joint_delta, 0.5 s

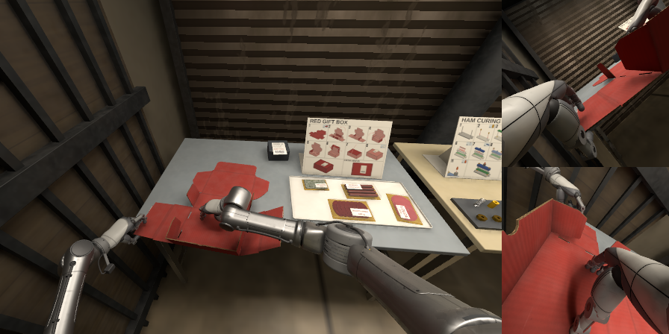R joints 50 6 -72 75 41 -45 10, 575 197 16, 3 3 -100, 37 93 4, 104, tips 8 -13 132, 24 112 135, 6 113 135, -12 113 131. L joints -8 21 24 96 77 -45 -58, 526 495 4, 53 -15 -84, -81 23 -55, 28, tips 15 -20 122, 17 -81 123, 7 -47 80, -11 -43 72. Torso joints 822. Base. Head 5 41. Camera 133 7 729, 75 6 -66, 8 -100 0

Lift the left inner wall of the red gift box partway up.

R497491494473512506493491t501508501i500500500m499491502r500500500 L519570470596468412631501t500500500i500500500m500500500r500500500 T499 B500500500
